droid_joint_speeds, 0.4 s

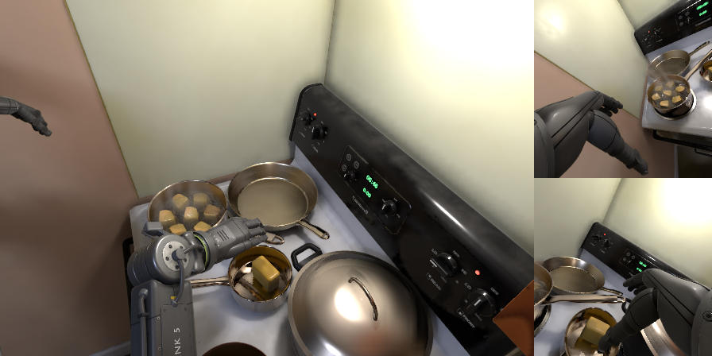R joints -25 66 33 140 35 -72 67, 441 -383 1134, 40 6 -91, 82 -47 33, 81, tips 13 -9 104, 18 89 104, 3 89 105, -11 89 102, -24 87 86. L joints 157 17 -105 118 -67 73 -86, 347 -24 1319, 0 0 -100, -100 0 0, 81, tips 13 10 103, 18 -89 104, 3 -90 105, -11 -90 102, -24 -88 86. Torso joints 816. Camera 116 -598 1646, 68 31 -67, 42 -91 0

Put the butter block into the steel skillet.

[-0.05, -0.15, -0.33, -0.12, -0.37, 0.26, 0.03, 0.14, 0.000, 0.013, 0.001, 0.000, -0.015, 0.000, 0.000, -0.019, 0.000, 0.000, -0.017, 0.000, 0.000, -0.016, 0.007, 0.00, 0.00, 0.00, 0.00, 0.00, 0.00, 0.00, 0.00, 0.000, 0.000, 0.000, 0.000, 0.000, 0.000, 0.000, 0.000, 0.000, 0.000, 0.000, 0.000, 0.000, 0.000, 0.000, 0.000]
